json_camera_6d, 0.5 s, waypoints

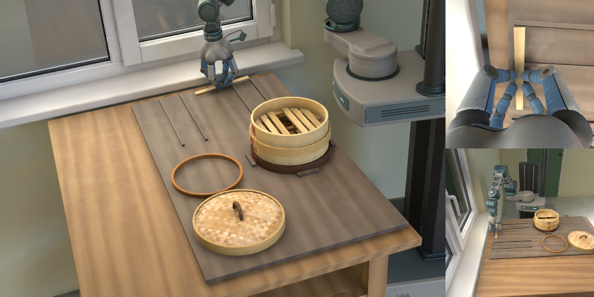R -4 -220 2202, 15 82 56, -40 56 -72, 20, tips 0 -20 156, 18 0 156, 0 19 156, -20 0 157. Base. Camera 1045, -8 -84 -54
{"arm": {"position": [-0.004, -0.220, 2.202], "rotation": [0.904, 0.115, -0.411, -0.400, 0.564, -0.722], "gripper": 0.020, "thumb": [0.000, -0.020, 0.156], "index": [0.018, 0.000, 0.156], "middle": [0.000, 0.019, 0.156], "ring": [-0.020, 0.000, 0.157]}, "base": [0.000, 0.000, 0.000]}

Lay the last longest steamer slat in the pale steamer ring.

{"arm": {"position": [-0.001, -0.232, 2.185], "rotation": [0.887, 0.136, -0.442, -0.437, 0.558, -0.705], "gripper": 0.003, "thumb": [0.000, -0.018, 0.155], "index": [0.012, 0.000, 0.153], "middle": [0.000, 0.014, 0.153], "ring": [-0.013, 0.000, 0.153]}, "base": [0.000, 0.000, 0.000]}
